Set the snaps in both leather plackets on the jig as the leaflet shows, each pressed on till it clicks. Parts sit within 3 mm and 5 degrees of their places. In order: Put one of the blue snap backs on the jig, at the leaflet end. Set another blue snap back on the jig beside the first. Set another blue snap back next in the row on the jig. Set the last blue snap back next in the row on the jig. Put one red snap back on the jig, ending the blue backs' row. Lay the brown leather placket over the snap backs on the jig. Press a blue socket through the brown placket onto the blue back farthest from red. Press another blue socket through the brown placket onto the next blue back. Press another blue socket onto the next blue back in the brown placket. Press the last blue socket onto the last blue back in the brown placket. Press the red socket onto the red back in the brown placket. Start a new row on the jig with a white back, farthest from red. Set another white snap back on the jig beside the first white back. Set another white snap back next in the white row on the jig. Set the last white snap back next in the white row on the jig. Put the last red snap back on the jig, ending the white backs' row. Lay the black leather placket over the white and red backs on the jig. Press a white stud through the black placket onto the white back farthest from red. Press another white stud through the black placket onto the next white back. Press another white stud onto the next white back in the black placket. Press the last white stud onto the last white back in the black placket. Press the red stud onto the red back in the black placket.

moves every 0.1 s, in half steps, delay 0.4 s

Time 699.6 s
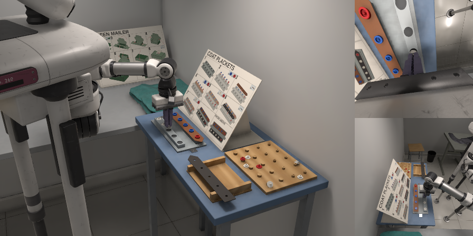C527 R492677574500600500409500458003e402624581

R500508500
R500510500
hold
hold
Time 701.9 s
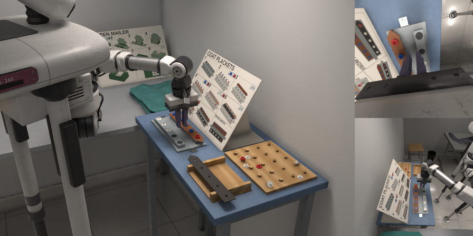C527 R509668555500600508409503458013e425614584

R577500413511500498500
R578498415510500501500
R577500416510500501500
R578500415509500499500
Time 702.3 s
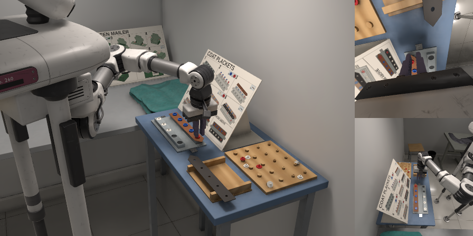C527 R524668538500599516410506458013e451610581

R577500413511502498500
R578498415511502498500
R578498415512500500500
R578498415511500498500
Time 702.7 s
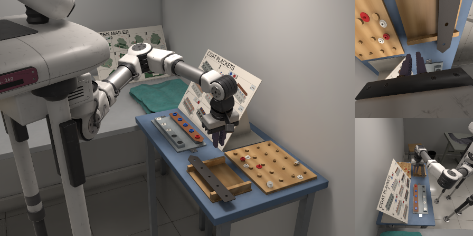C527 R540668520499597523410509458013e475606570

R579500412511500498500
R578502415511500498500
R578508415509500499500
R573516421509502499500
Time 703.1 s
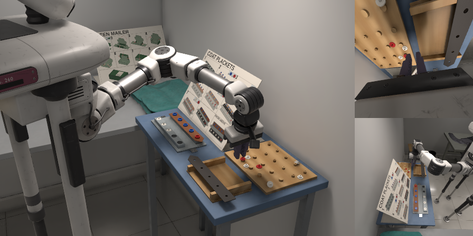C527 R555668503499595530409512459013e495605552

R551530446
R526540474
R508534495502500499500
R502518499
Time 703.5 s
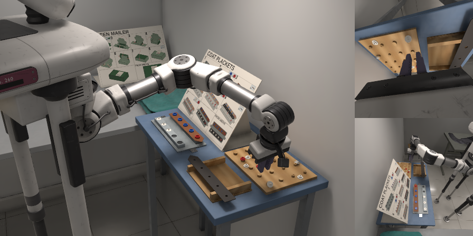C527 R570670486499593537409515460013e509607531

R500508500
hold
hold
hold
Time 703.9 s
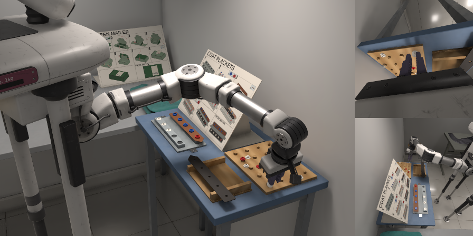C527 R574676482499592539409516461013e512611525

hold
R499506503
R499514506
R498518508
R501518509
